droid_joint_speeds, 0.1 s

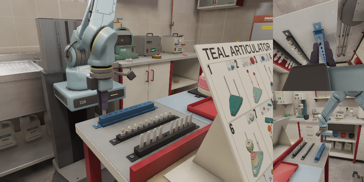R joints -13 37 -36 108 17 52 36, 532 -111 67, 0 0 -100, -100 1 0, 14. Torso joints 531. Base. Camera 997 -347 283, -75 58 -32, 61 79 1

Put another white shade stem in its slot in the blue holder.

[-0.13, 0.03, -0.05, -0.27, -0.16, 0.29, 0.15, 0.81, -0.001, 0.000, 0.000, 0.00]
